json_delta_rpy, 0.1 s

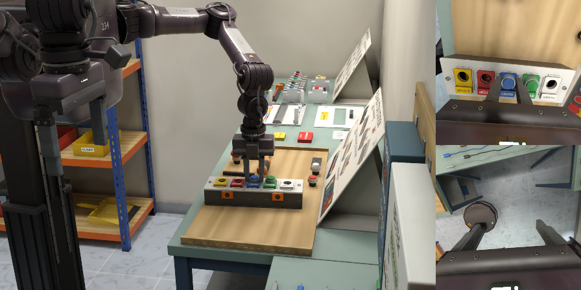R 381 -483 426, 0 0 -100, 0 -100 0, 110. L 437 235 79, 0 0 -100, 99 17 0, 27. Base. Camera 831 -1121 711, -32 88 -35, 94 33 -4

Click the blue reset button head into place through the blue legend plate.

{"left": {"position": {"x": 1.3, "y": 0.1, "z": 3.0}, "rotation": {"roll": 0.1, "pitch": 0.1, "yaw": -0.2}, "grip": 0.00}}
